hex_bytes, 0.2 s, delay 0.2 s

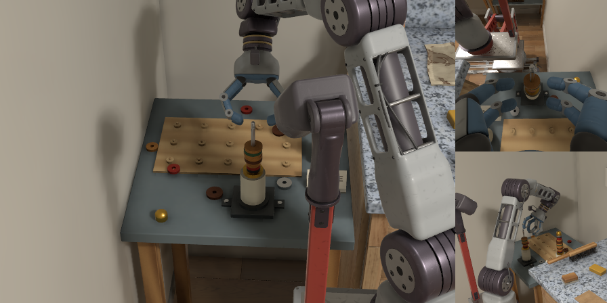R 34 933 1209, -5 71 -70, -100 0 7, 47, tips 19 -31 131, 18 31 131, -18 32 131, -18 -31 130. Camera 1118, -1 64 77, 100 2 0

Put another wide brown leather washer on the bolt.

7168C88DA96B8066B7A1B800800800800800800800800800800800800
